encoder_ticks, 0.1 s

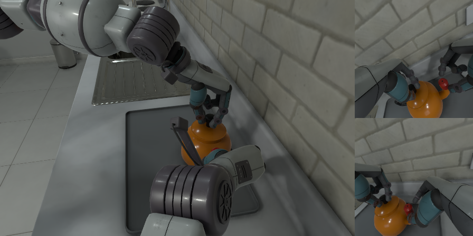R joints 124 32 -78 89 68 -48 83, 918 66 118, 6 70 -71, 100 -8 0, 19, tips 21 30 153, 23 86 154, 8 54 93. L joints -23 144 63 85 85 -59 54, 924 177 150, 3 0 -100, -100 -4 -3, 0, tips 10 -45 153, 36 -65 153, 9 -56 87. Torso joints 284. Camera 729 -253 520, 20 76 -62, 96 -26 -1
3456,2417,1156,3065,2821,1499,2992,19,21,30,153,23,86,154,8,54,93,1788,3687,2767,3015,3018,1372,2661,0,10,-45,153,36,-65,153,9,-56,87,284

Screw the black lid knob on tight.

3456,2416,1156,3063,2821,1499,2991,18,22,30,153,23,85,154,8,55,92,1785,3686,2767,3013,3017,1375,2658,1,2,-41,153,43,-74,155,9,-56,87,284
